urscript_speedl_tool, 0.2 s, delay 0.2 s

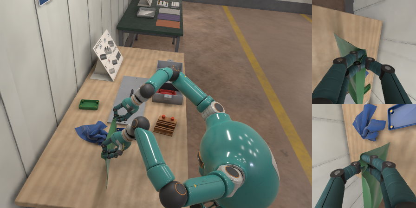R -134 855 1048, -63 78 4, 77 63 -5, 0, tips 0 -4 144, 12 2 145, -12 3 147. L -152 851 794, -63 77 5, -77 -63 6, 0, tips 0 -1 143, 12 -5 148, -12 5 143. Base. Camera 1087, 5 58 81, 100 -8 0

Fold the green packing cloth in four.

speedl(in_tool([0.000, 0.099, 0.024, -0.13, -0.01, 0.00]), a=5) # right
rq_move(255) # right
set_thumb([0.000, 0.000, 0.000]) # right
set_index([0.000, 0.000, 0.000]) # right
set_middle([0.000, 0.000, 0.000]) # right
speedl(in_tool([0.000, -0.100, 0.023, 0.14, 0.01, 0.00]), a=5) # left
rq_move(255) # left
set_thumb([0.000, 0.000, 0.000]) # left
set_index([0.000, 0.000, 0.000]) # left
set_middle([0.000, 0.000, 0.000]) # left
set_base([0.000, 0.000, 0.00])
